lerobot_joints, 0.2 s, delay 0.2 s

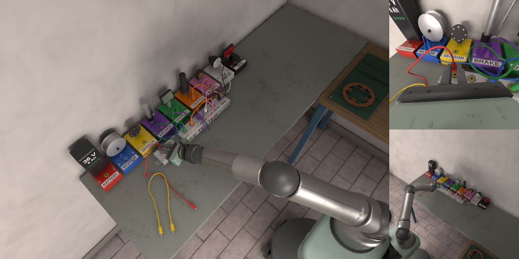R joints -34 55 -23 85 -18 -24 34, 794 256 75, 85 29 -44, 32 -95 0, 12. Torso joints 511. Camera 277 479 1117, 39 -32 -86, -72 -69 -7
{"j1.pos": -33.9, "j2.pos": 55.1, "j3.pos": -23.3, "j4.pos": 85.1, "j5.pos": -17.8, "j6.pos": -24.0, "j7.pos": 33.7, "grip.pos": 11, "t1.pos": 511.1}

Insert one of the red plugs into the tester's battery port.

{"j1.pos": -34.0, "j2.pos": 56.4, "j3.pos": -23.6, "j4.pos": 85.0, "j5.pos": -16.7, "j6.pos": -25.0, "j7.pos": 33.3, "grip.pos": 0, "t1.pos": 511.1}
